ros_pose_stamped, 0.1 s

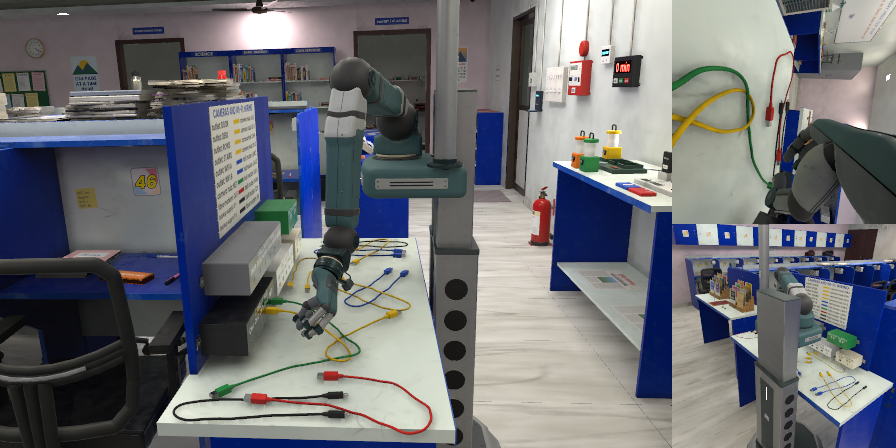R 260 557 63, 66 34 -67, -45 89 1, 11, tips 17 29 106, 17 65 108, 6 44 74. Base. Camera 60 1572 546, 11 -96 -24, -99 -11 -3
pose: {position: {x: 0.2598, y: 0.5573, z: 0.0625}, orientation: {x: -0.211, y: 0.889, z: 0.098, w: 0.395}}
gripper: {position: 0.0105}
thumb: {thumb_x: 0.0175, thumb_y: 0.0288, thumb_z: 0.1063}
index: {index_x: 0.0174, index_y: 0.0650, index_z: 0.1080}
middle: {middle_x: 0.0065, middle_y: 0.0436, middle_z: 0.0737}
base: {forward: 0.0000, left: 0.0000, turn_left: 0.000}

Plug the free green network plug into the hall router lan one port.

pose: {position: {x: 0.2623, y: 0.5610, z: 0.0634}, orientation: {x: -0.211, y: 0.889, z: 0.098, w: 0.395}}
thumb: {thumb_x: 0.0175, thumb_y: 0.0277, thumb_z: 0.1063}
index: {index_x: 0.0174, index_y: 0.0659, index_z: 0.1079}
middle: {middle_x: 0.0065, middle_y: 0.0432, middle_z: 0.0733}
